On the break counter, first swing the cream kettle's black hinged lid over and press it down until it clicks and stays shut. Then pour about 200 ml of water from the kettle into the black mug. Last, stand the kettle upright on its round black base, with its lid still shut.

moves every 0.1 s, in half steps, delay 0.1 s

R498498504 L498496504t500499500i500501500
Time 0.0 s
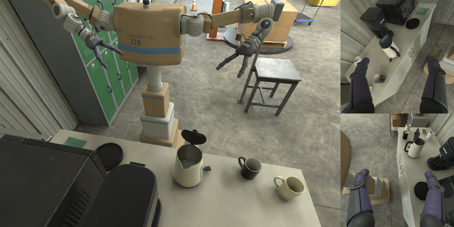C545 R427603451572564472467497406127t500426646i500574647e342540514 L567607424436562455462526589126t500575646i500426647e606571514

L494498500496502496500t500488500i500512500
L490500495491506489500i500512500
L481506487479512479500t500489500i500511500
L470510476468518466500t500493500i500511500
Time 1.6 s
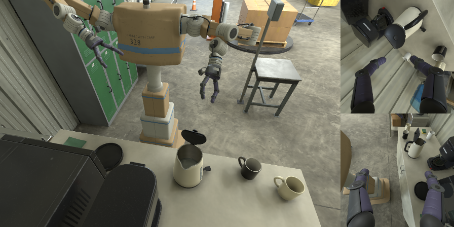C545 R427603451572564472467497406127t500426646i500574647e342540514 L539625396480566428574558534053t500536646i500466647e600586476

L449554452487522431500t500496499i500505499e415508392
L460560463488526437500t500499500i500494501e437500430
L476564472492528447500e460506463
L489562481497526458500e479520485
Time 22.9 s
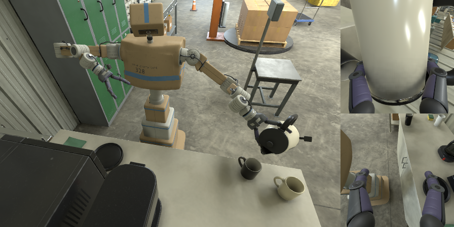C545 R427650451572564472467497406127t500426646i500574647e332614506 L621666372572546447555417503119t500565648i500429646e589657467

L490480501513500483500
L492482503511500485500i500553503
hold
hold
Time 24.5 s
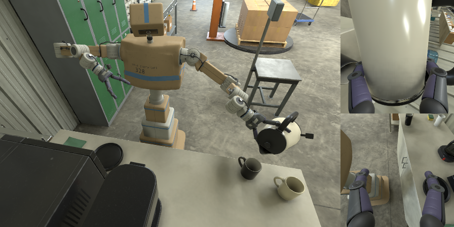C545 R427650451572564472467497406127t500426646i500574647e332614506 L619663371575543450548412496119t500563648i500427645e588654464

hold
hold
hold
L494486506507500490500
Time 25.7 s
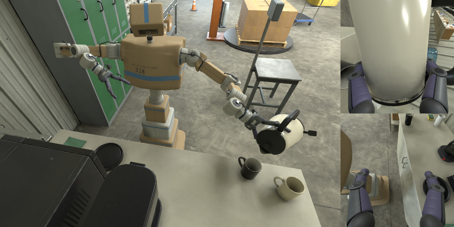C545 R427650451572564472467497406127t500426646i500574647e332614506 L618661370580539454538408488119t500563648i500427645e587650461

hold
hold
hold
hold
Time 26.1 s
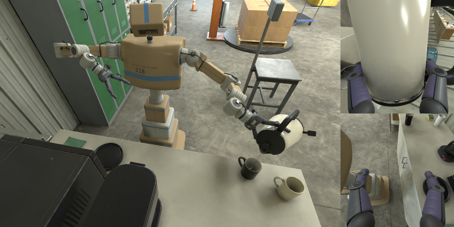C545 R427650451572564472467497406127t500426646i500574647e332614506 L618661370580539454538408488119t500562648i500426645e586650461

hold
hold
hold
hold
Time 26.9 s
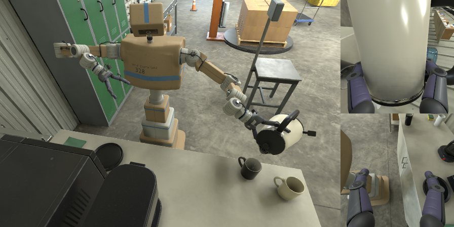C545 R427650451572564472467497406127t500426646i500574647e332614506 L618661370580539454538408488119t500562648i500426645e586650461

hold
L496490506504500494500
hold
L494490506507500492500
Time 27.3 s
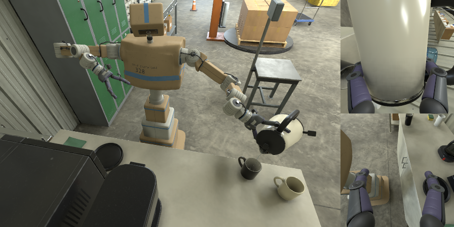C545 R427650451572564472467497406127t500426646i500574647e332614506 L618661370580539454538408488119t500562648i500426645e586650461

L494490506
hold
hold
hold
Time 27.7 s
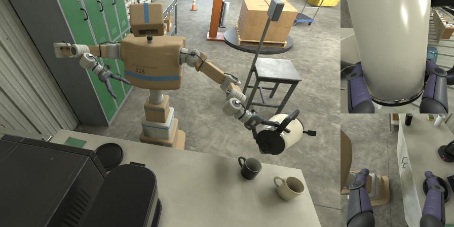C545 R427650451572564472467497406127t500426646i500574647e332614506 L617661369580539455537408487119t500562648i500426645e586650460

hold
hold
hold
L496488506505500492500
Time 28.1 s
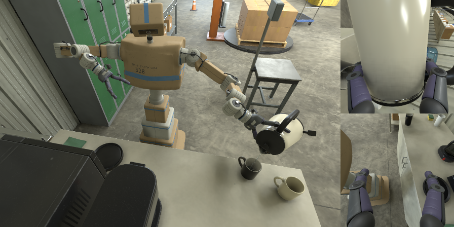C545 R427650451572564472467497406127t500426646i500574647e332614506 L617661369580539455537408487119t500562648i500426645e586650460

L494486504507500490500
L492486503509500489500
L492488503509500489500
hold
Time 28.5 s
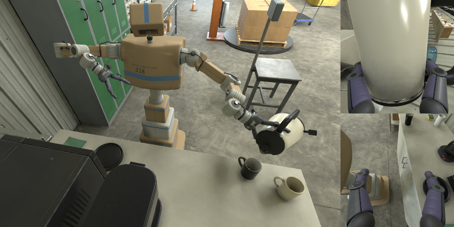C545 R427650451572564472467497406127t500426646i500574647e332614506 L617660369582537456534407485119t500562648i500426645e586649460

L496488506
hold
hold
hold
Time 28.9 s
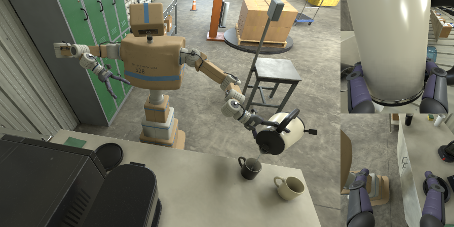C545 R427650451572564472467497406127t500426646i500574647e332614506 L617660369582537456533407484119t500562648i500426645e586649459

hold
hold
hold
hold
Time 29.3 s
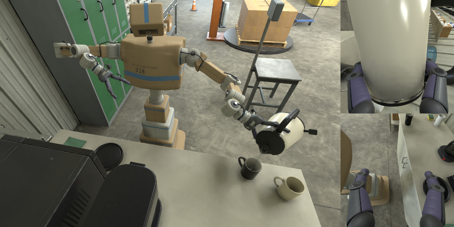C545 R427650451572564472467497406127t500426646i500574647e332614506 L617660369582537456533407484119t500562648i500426645e586649459

L496490506506500494500
L494490506507500492500
L494490504
hold
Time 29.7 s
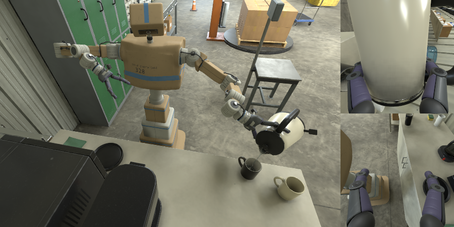C545 R427650451572564472467497406127t500426646i500574647e333614506 L616660369583536457532407483119t500562648i500426645e585648459

hold
hold
hold
hold
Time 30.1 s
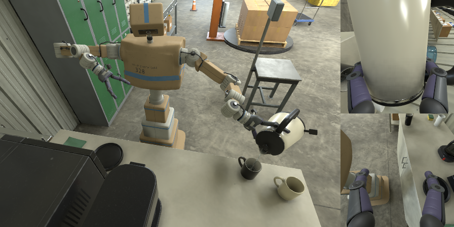C545 R427650451572564472467497406127t500426646i500574647e333614506 L616659369583536457532407483119t500562648i500426645e585648458

hold
hold
hold
hold
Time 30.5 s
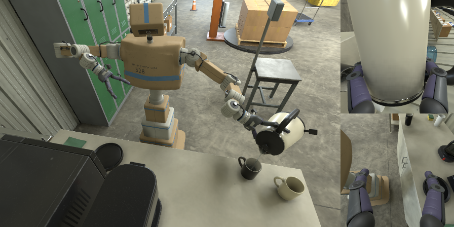C545 R427650451572564472467497406127t500426646i500574647e333614506 L616659369583536457532407483119t500562648i500426645e585648458

hold
hold
hold
hold
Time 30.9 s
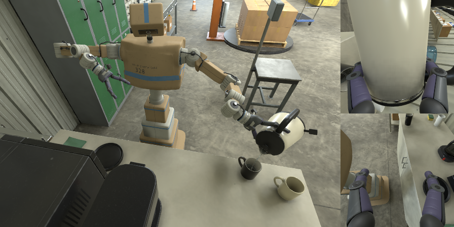C545 R427650451572564472467497406127t500426646i500574647e333614506 L616659369583536457532407483119t500562648i500426645e585648458

hold
hold
L496490506504500494500
hold
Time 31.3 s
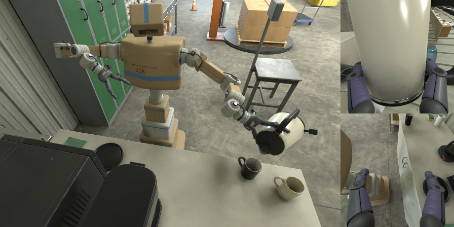C545 R427650451572564472467497406127t500426646i500574647e333614506 L616659369583536457532407483119t500562648i500426645e585648458

L496490506507500492500
hold
L496490506
hold
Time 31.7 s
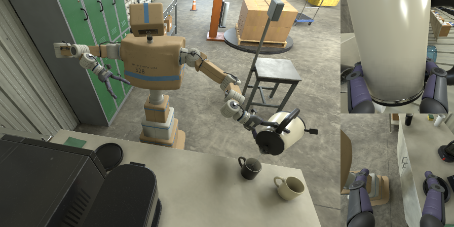C545 R427650451572564472467497406127t500426646i500574647e333614506 L616659368583536457531407482119t500562648i500426645e585648458

hold
hold
hold
hold
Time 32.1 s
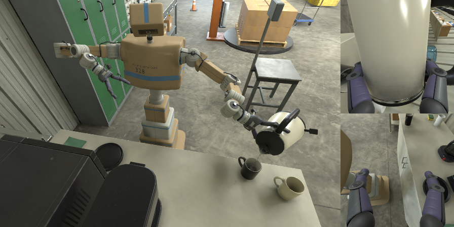C545 R427650451572564472467497406127t500426646i500574647e333614506 L616659368583536457531407482119t500562648i500426645e585648458

hold
L496492506504502494500
L494490506
L494490506507500492500
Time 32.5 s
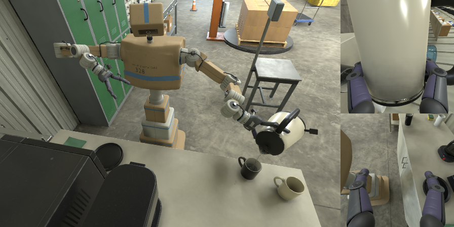C545 R427650451572564472467497406127t500426646i500574647e333614506 L616659368583535457530407481119t500562648i500426645e585648458

L494490504
L496490504505500492500
hold
L499494510500500500500
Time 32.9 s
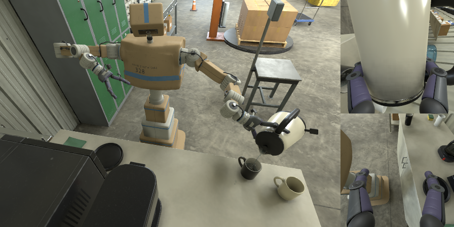C545 R427650451572564472467497406127t500426646i500574647e333614506 L616659368584534457529406480119t500562648i500426645e585647458

L503500514493500508500
L507506517489500513500
L511508519485500517500
L511510519483500521500
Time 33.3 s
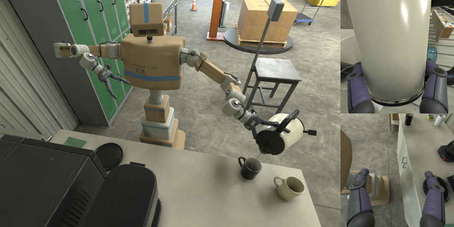C545 R427650451572564472467497406127t500426646i500574647e333614506 L617661369580539455537408487119t500562648i500427645e586649460

L509510517483500521500
L509510517483500519500
L509506517483500519500
L509496517483500519500
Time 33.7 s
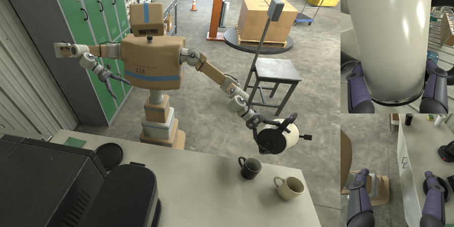C545 R427650451572564472467497406127t500426646i500574647e333614506 L620665372573545448553415501119t500562648i500427645e588655465

L507484515483500519500
L505478514483500519500
L503478512487500515500
L501482510491500511500
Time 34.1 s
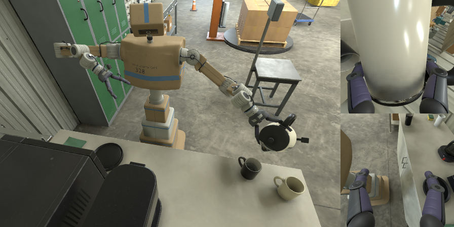C545 R427650451572564472467497406127t500426646i500574647e333614506 L622664374564549441568427513119t500563648i500427645e587662469

L501482508494498506500
hold
hold
hold
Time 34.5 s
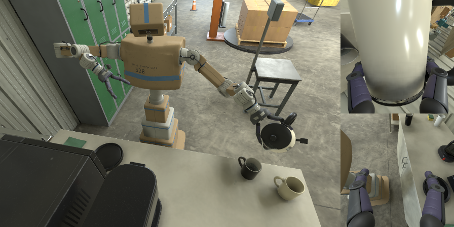C545 R427650451572564472467497406127t500426646i500574647e333614506 L622663374562550439571431516119t500563648i500427645e586663469

hold
L496490506502502496500
hold
hold
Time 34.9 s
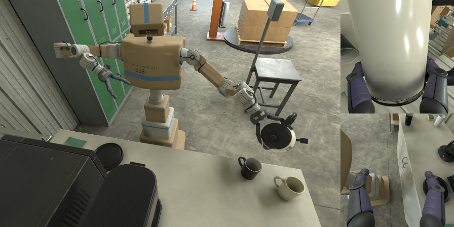C545 R427650451572564472467497406127t500426646i500574647e333614506 L622663374562549439571431516119t500563648i500427645e586664469

hold
hold
hold
L496490504
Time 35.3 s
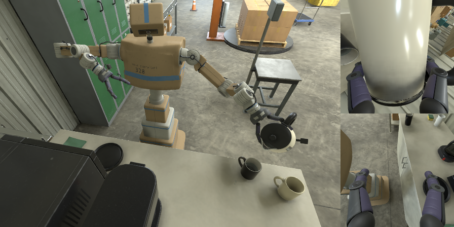C545 R427650451572564472467497406127t500426646i500574647e333614506 L622663374562549439571431516119t500563648i500427645e586664469

hold
hold
hold
hold
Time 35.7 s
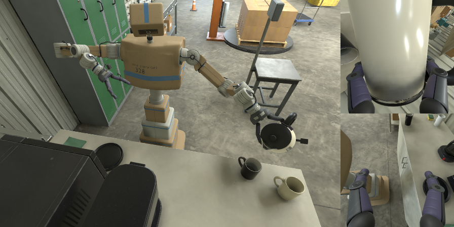C545 R427650451572564472467497406127t500426646i500574647e333614506 L622663374562549439571431516119t500563648i500427645e586663469

L496494506504500494500
L494496504507500492500
L492502503511500489500
L490506503513500483500
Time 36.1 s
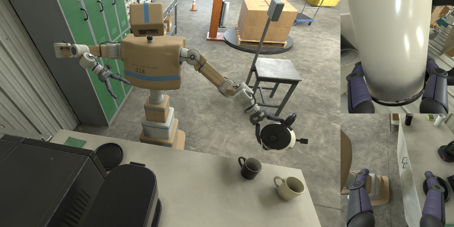C545 R427650451572564472467497406127t500426646i500574647e333614506 L622664373563549440569429515119t500563648i500427645e586663469

L490508503515500481500
L490510503517500479500
L488508501517500479500
L488506501517500479500
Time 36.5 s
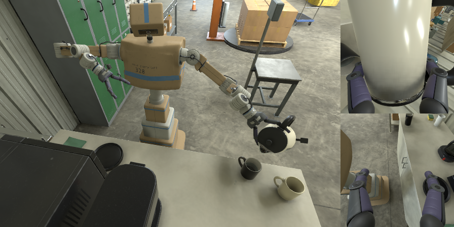C545 R427650451572564472467497406127t500426646i500574647e333614506 L621667373568547445561421508119t500563648i500427645e588660469

L490500501517500479500
L490494501517500479500
L488484499517500479500
L486480499517502479500
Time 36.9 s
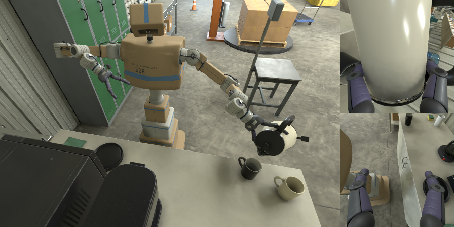C545 R427650451572564472467497406127t500426646i500574647e333614506 L619669372574544449551414499119t500563648i500427645e589657467

L486476497517502479500
L488478497517500479500
L488478497517500479500
L486480499517500479500
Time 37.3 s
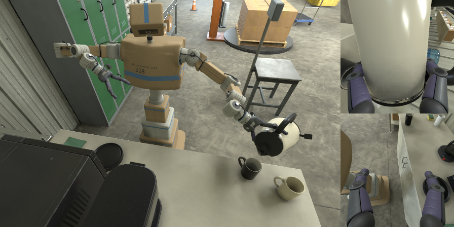C545 R427650451572564472467497406127t500426646i500574647e332614506 L618666370579540453540409490119t500563648i500427645e587653463

L486482499515500481500
L486484499513500483500
L490484501511500487500
L492486501509500489500
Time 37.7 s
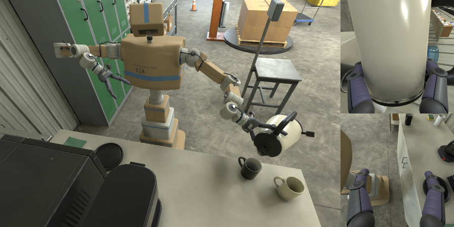C545 R427650451572564472467497406127t500426646i500574647e333614506 L616664369583536457531407482119t500563648i500427645e586649460

L492488503509500491500
L494490504
hold
hold
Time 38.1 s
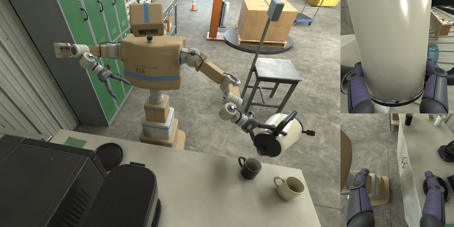C545 R427650451572564472467497406127t500426646i500574647e333614506 L615663369584535458529406480119t500563648i500427645e585648458

L496492506
hold
L499496508498500500500
L503500512494500506500
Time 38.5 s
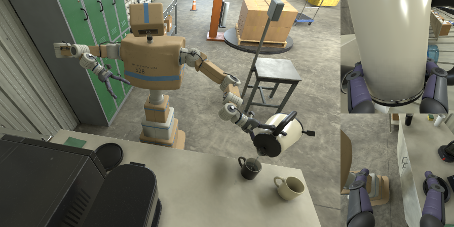C545 R427650451572564472467497406127t500426646i500574647e333614506 L615663368584535458529406480119t500563648i500427645e585648458

L509504517489500513500
L511506519485502519500
L511510519483500521500
L511512519483500521500
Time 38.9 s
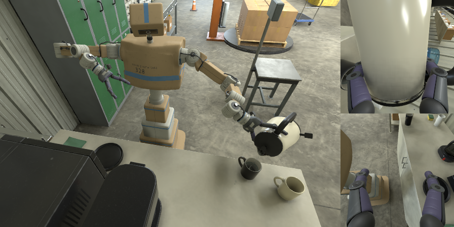C545 R427650451572564472467497406127t500426646i500574647e333614506 L617666370578541453541409491119t500563648i500427645e587652462

L509510517483500519500
L509506517483500519500
L507494517483500519500
L507484515483500519500e493532516
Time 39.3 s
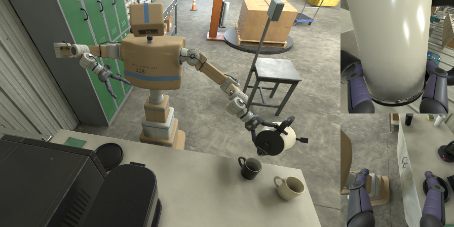C545 R427650451572564472467497406127t500426646i500574647e332614506 L620670373571546447556417503119t500563648i500427645e589658468

L507478515483500519500e491530511
L505480512485500517500e490524505
L505478508489498511500e496510500
L504482504496498506500e498500496
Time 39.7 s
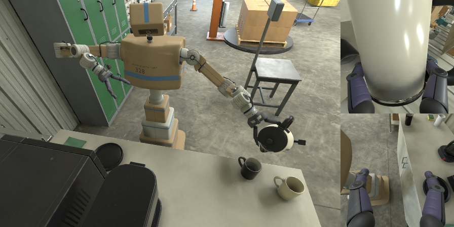C545 R427650451572564472467497406127t500426646i500574647e332614506 L621668374563549440569429513119t500563648i500427645e587665471

L502486502498500500500e502492496
Le504492498
L498492506502500496500
hold
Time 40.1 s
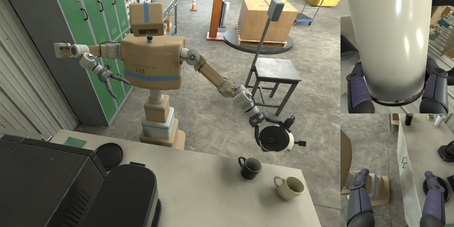C545 R427650451572564472467497406127t500426646i500574647e333614506 L622668374562549439571431516119t500563648i500427645e586665471

hold
hold
hold
L496490504e508486497
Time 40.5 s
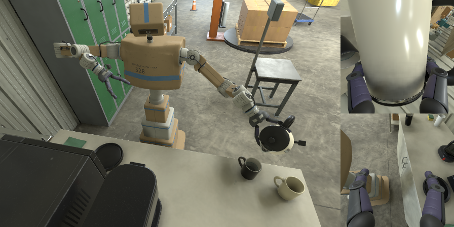C545 R427650451572564472467497406127t500426646i500574647e332614506 L622667374562550439571431516119t500563648i500427645e586665471

Le516474497
Le522464499
Le522460498
Le526448496
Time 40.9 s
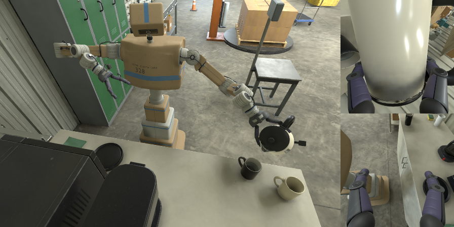C545 R427650451572564472467497406127t500426646i500574647e332614506 L622668373562549439571431516119t500563648i500427645e589661471

Le526444498
Le520452497
Le520444497
L496490506e528426496
